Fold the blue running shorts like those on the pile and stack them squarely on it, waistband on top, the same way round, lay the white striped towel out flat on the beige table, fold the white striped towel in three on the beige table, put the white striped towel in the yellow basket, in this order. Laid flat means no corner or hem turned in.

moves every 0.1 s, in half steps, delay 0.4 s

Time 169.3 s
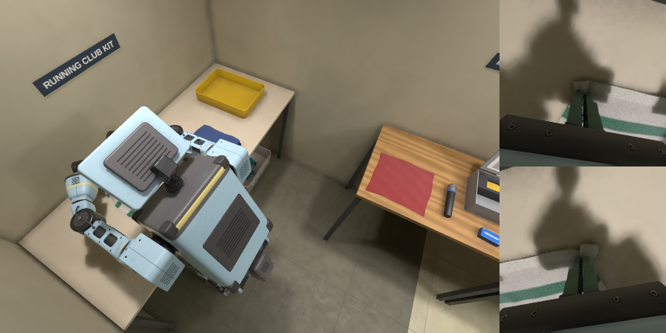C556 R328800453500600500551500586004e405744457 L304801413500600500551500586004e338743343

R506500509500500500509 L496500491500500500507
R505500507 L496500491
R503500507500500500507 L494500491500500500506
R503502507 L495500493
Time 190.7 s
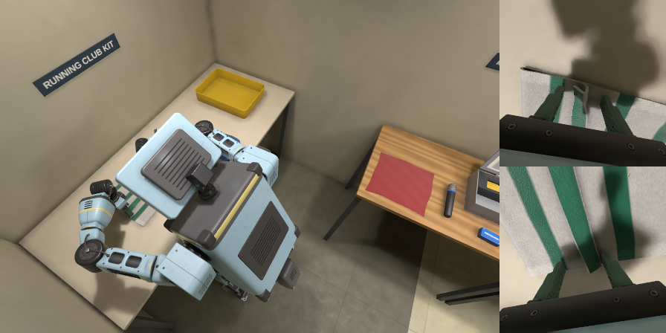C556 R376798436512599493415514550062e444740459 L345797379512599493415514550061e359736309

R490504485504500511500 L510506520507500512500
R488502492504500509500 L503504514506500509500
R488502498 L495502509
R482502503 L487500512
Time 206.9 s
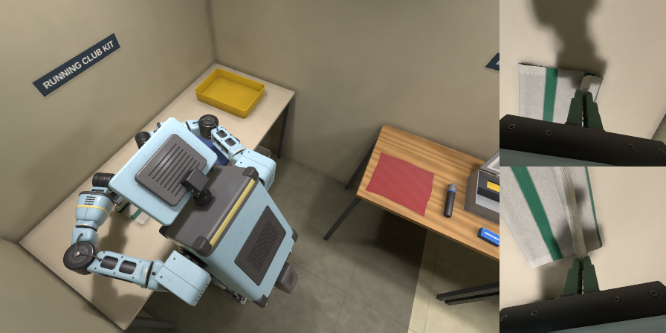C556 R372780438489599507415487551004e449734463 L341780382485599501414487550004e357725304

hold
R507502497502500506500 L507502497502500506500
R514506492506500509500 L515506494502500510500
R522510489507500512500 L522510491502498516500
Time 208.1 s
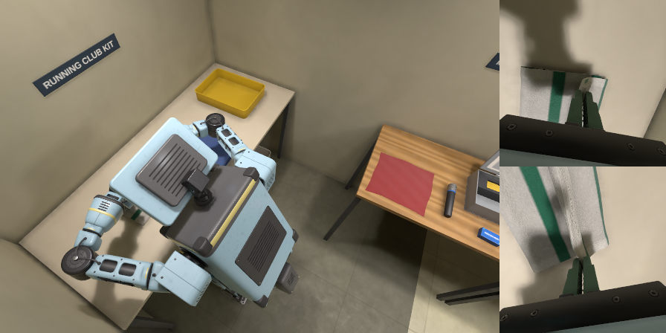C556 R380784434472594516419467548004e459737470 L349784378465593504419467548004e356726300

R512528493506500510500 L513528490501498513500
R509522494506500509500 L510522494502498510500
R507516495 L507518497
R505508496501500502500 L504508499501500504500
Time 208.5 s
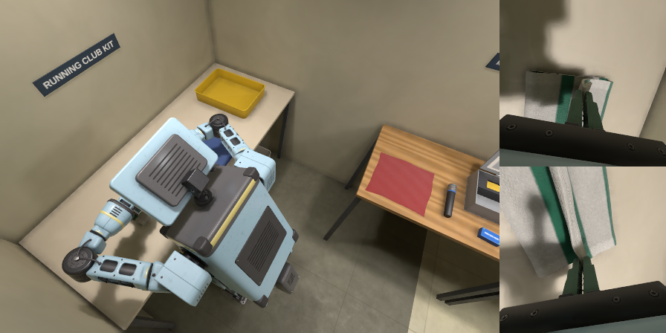C556 R385790431462590522423456545004e462741472 L354790376453588507423455545004e356729300

R502504499501500502500
hold
R500500500
hold
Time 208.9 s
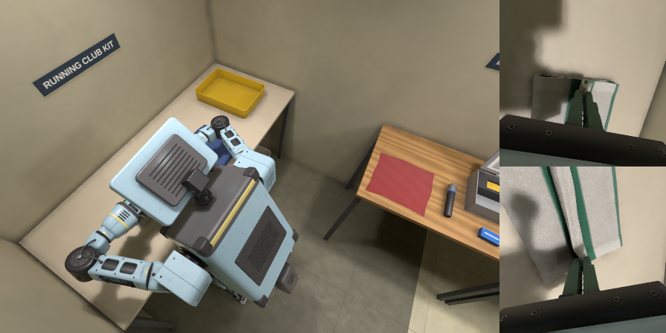C556 R387794430458587525425451544004e463744472 L356795375448585507425450544004e356731301

R500500500500500500510 L499500498499500498510
R500498500499500496506 L499500498498500494506
R500496500497500493519e496488500 L500498500496500491514
R500496500493500488500e492488497 L500498500495500487500
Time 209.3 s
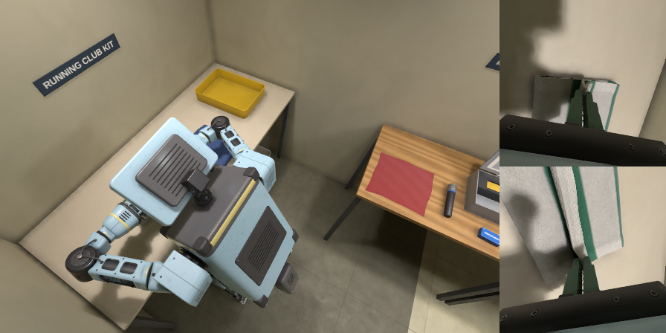C556 R387795430457587525425450544004e463744472 L356795375447585507426450544004e356731301

R500496500491500484528 L500498500493502483521
R499496498489500483500 L501498502493502481500
R499498496489500483540 L501498504492500480513
R497496497491500482500 L502498506492500480500
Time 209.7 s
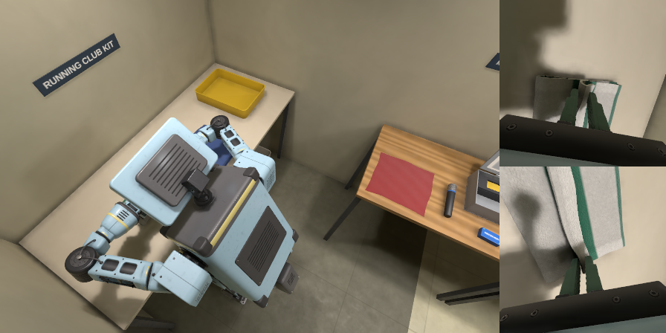C556 R387794430462590523423456545010e462742472 L356794374453588505422456545025e356731300

R494498496490500480540 L502498506492500480512
R493498494488500481500 L503498507494502481500
R495498493489500483516 L503500507494502481505
R495500493491500484500 L503502507493500481500
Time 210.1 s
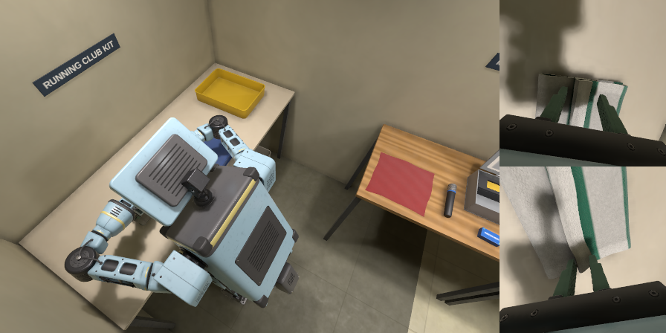C556 R386793429474595515418470548037e460741470 L356794375466594500417471548051e356730301

R494502491491500482500 L504502509494500479500
R493506488491500482500 L505506513495500478500
R491510484491500482500 L508510514496500480500e504504520
R491512482491500484500 L508512514495500483500
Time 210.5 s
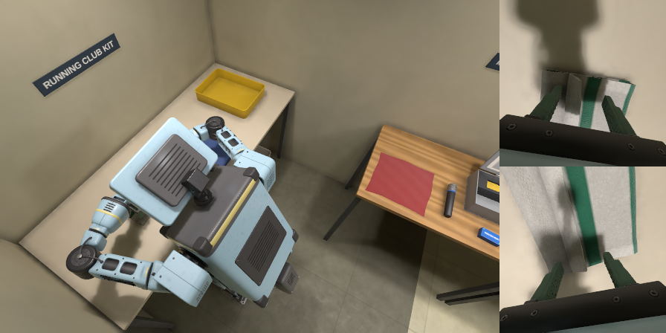C556 R385793428486599508415484550068e457741468 L357794376479598496415484550068e356731302

R490512485493500488500 L508510514497500486500
R493510488494500490500 L509510511497500488500
R494506491495500493500 L506506509499500492500
R498504494 L502504506500500496500
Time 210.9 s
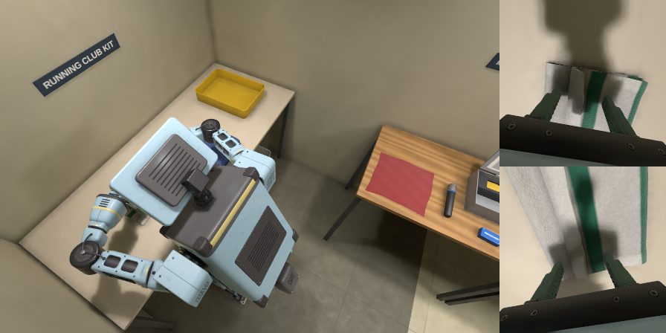C556 R384795425499600501414499550068e451742464 L358795379494599492414499550068e357733306

R499502498
R500500500500500500500
hold
hold
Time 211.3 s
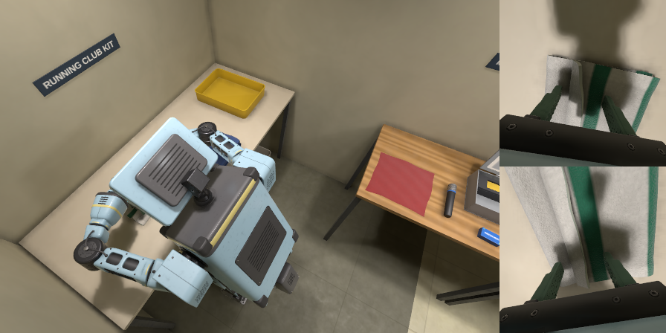C556 R382796423506600497414507550068e447743461 L359797382502599490414507550068e358735310

R507500495 L507500495
R514500492e505494507 L514500492
R519500488 L522500489
R522500485 L525500488
R526500483 L527500487
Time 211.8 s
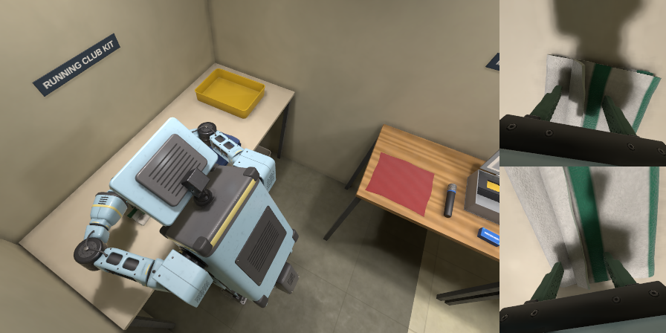C556 R382797423506600497414507550068e447743461 L359797382502599490414507550068e358735310

R528500484 L529502486
R528500484 L528502484
R527502482 L528500484
R526500483 L526500485
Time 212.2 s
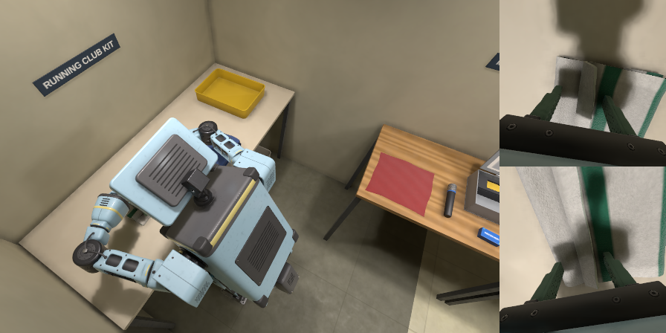C556 R386797420506600497414507550068e448743462 L364797379502600490414507550068e357735308

R526500483 L526500485
R526500485 L528502484
R526502485 L528502484
R524500486 L524500486
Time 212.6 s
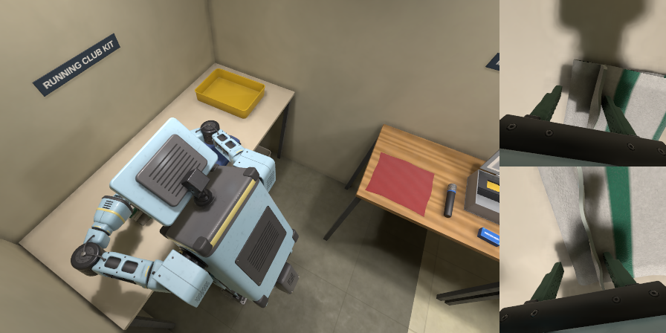C556 R392797416506600497414507550068e451744464 L370797376502600490414507550068e357735305

R523500487 L521500487
R516500491 L515500490
R510502494e503494503 L512500493
R507500495
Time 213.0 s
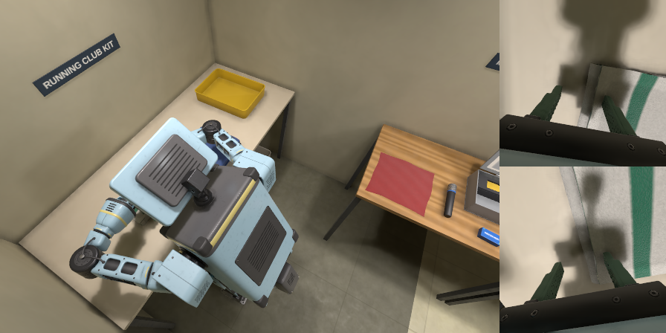C556 R398797413506600497414507550068e453745465 L376798372502600490414507550068e356735303

hold
L500502500
hold
hold
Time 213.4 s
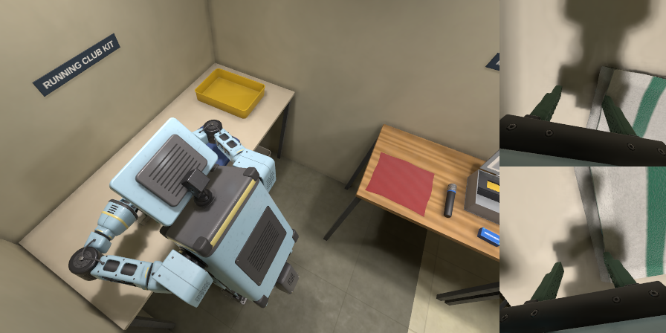C556 R401797411506600497414507550068e454744466 L379797370502599490414507550068e356735302

hold
R502484499 L504484499
R504468499500500500497 L506466498500500500497
R504460499500492500500 L503458497502492499500
R500460500498482501496 L500460500503482501500e500476494
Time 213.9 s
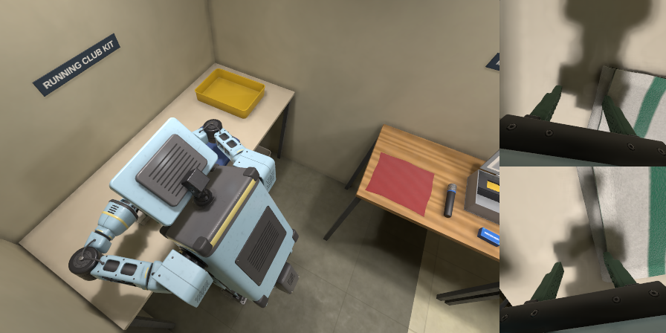C556 R402797411506600497414507550068e454744466 L380798370502599490414507550068e356736302

R497466503499474503500 L494466500503474503500e500476496
R493470509501470502500 L488470503503470503496e500478489
R490474513501468502500 L484472502503468501500
R484476513499468503497 L479474502503468503500
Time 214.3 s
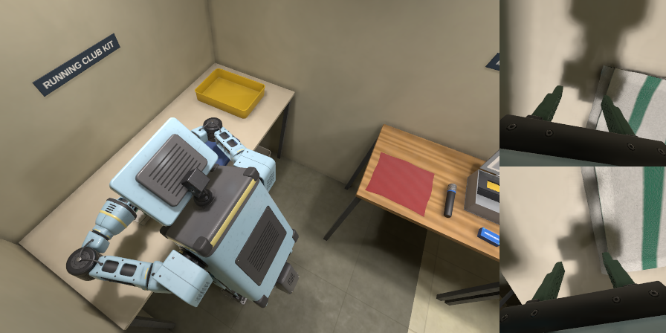C556 R402790410506600497412507547063e454741466 L380791370503600491412507547065e356733301

R484482515499468503500 L477480503503468503500
R483482516501468504500 L474480504503468503497
R481484518501468504500 L472482505503468503500
R480484519499468503497 L472482505503468503500
